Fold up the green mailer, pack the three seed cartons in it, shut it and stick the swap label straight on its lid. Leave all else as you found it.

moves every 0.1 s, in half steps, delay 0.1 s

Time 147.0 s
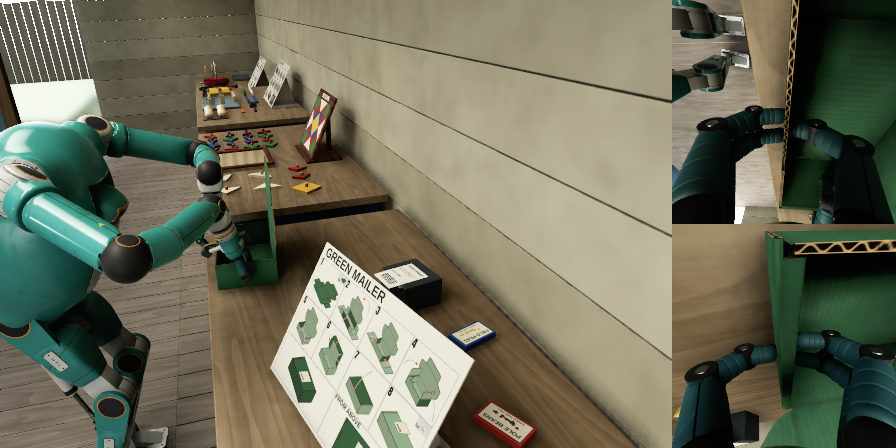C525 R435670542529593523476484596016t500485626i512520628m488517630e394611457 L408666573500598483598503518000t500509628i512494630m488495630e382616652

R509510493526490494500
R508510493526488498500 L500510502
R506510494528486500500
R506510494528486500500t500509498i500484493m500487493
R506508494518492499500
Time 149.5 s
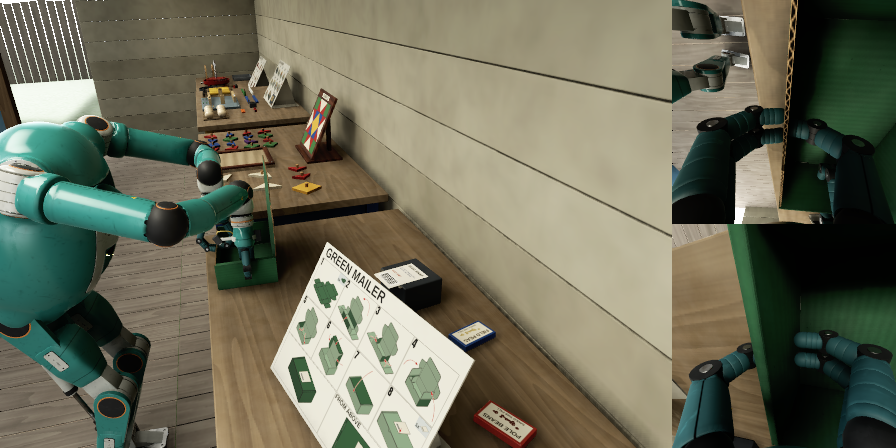C525 R435672540505597475482525595009t500489625i512515628m488516628e406605484 L408666573500599483598503518000t500509628i512494630m488495630e382616652

R502494500534500506500t500509495i500493498m500491498
R502494500536500506500t500510495i500491498m500490497
R500496500524500504500t500511494i500490497m500489496
Rt500512493i500489496m500488495
Rt500512492i500488494m500487494
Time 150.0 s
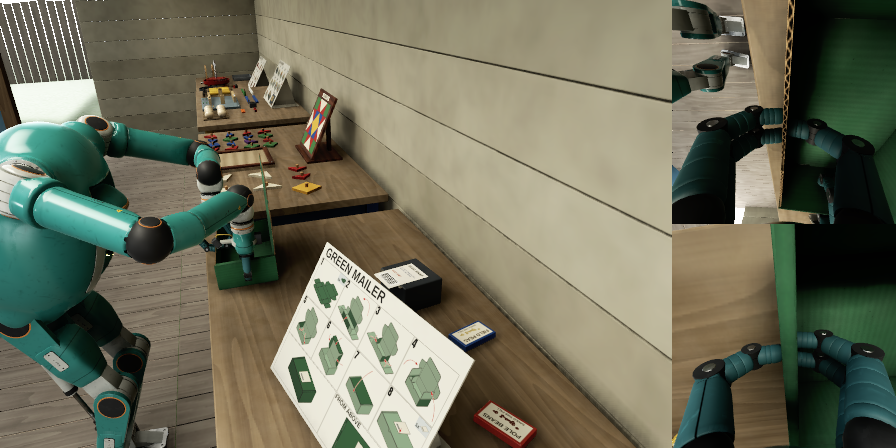C525 R435672540499600503481497598005t500492625i512514630m488514631e402607471 L408666573500599483598503518000t500509628i512494630m488495630e382616653

Rt500513491m500486493
R500500502498500500500t500512492i500489494m500488494
R500504502486500499500t500509494i500492496m500491495
R500506502476502496500t500507496i500494497m500493497
R500506502482502497500t500505497i500496498m500495498
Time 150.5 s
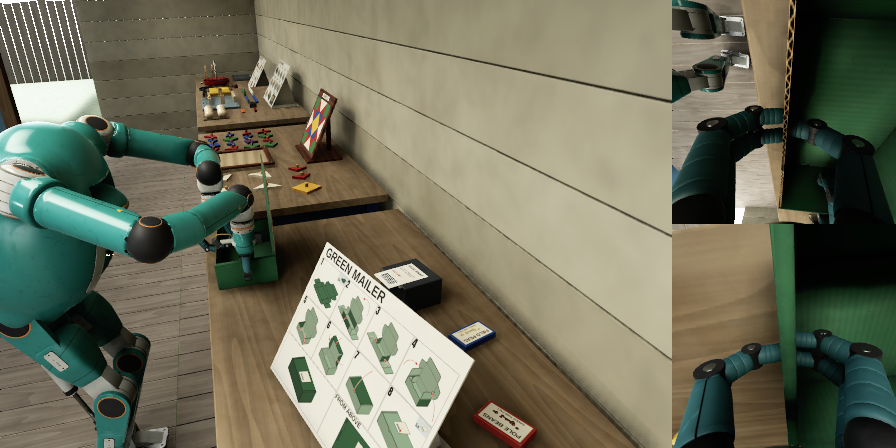C525 R435672540500600499481501598004t500492626i512513630m488513632e403606473 L408666573500599483598503518000t500509628i512494630m488495630e382616652

Rt500504497i500497499m500496498
Rt500504498i500498500m500497499
Rt500503499i500499500
Rt500502499m500498499
Rt500502499i500499500
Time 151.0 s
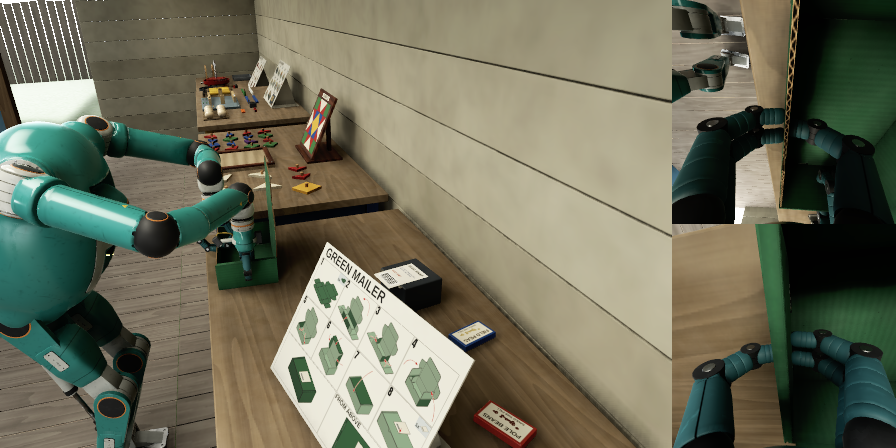C525 R435672540501600492482509598005t500491627i512513631m488514632e404606476 L408666573500598483598503518000t500509628i512494630m488495630e382616652

hold
hold
Rt500502500i500499500
hold
R502502500 L502508502
R508502501 L508504503
